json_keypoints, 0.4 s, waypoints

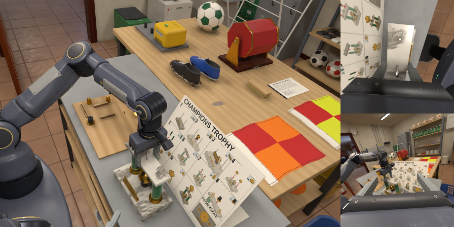R 284 -344 357, 75 66 -7, 65 -75 -12, 110. L 445 -53 173, 0 0 -100, -100 -7 0, 56. Base. Camera 155 -562 876, 44 62 -65, 86 -50 10
{"right": {"points": [194.0, -423.4, 366.0, 241.3, -295.4, 365.5, 325.9, -392.7, 349.4]}, "left": {"points": [445.8, -53.1, 292.9, 407.3, -55.6, 173.1, 483.1, -50.0, 172.7]}, "base": [0.0, 0.0, 0.000]}

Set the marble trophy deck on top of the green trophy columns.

{"right": {"points": [193.9, -422.6, 366.2, 241.2, -294.6, 365.6, 325.9, -392.0, 349.6]}, "left": {"points": [445.3, -52.5, 292.9, 401.4, -56.2, 172.9, 489.0, -49.7, 172.9]}, "base": [0.1, 0.4, 0.001]}
